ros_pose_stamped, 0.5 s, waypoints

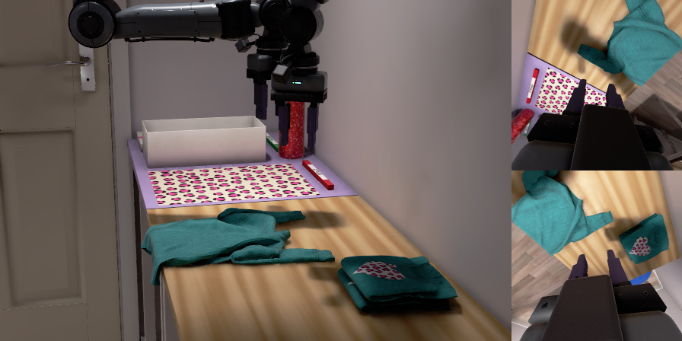R 441 0 243, 0 0 -100, 96 -27 0, 39. L 407 236 242, 0 -1 -100, -86 -52 1, 39. Base. Camera 298 -1395 595, 5 96 -28, 100 -5 1
right_pose: {position: {x: 0.4409, y: 0.0004, z: 0.2427}, orientation: {x: -0.797, y: -0.604, z: 0.001, w: 0.001}}
right_gripper: {position: 0.0389}
left_pose: {position: {x: 0.4067, y: 0.2362, z: 0.2420}, orientation: {x: 0.871, y: -0.492, z: -0.001, w: 0.004}}
left_gripper: {position: 0.0390}
base: {forward: 0.0000, left: 0.0000, turn_left: 0.000}

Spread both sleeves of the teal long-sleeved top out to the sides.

right_pose: {position: {x: 0.4916, y: 0.0141, z: 0.2427}, orientation: {x: -0.690, y: -0.724, z: 0.001, w: -0.001}}
right_gripper: {position: 0.0339}
left_pose: {position: {x: 0.4602, y: 0.2505, z: 0.2425}, orientation: {x: 0.776, y: -0.631, z: 0.005, w: 0.002}}
left_gripper: {position: 0.0340}
base: {forward: 0.0000, left: 0.0001, turn_left: 0.000}
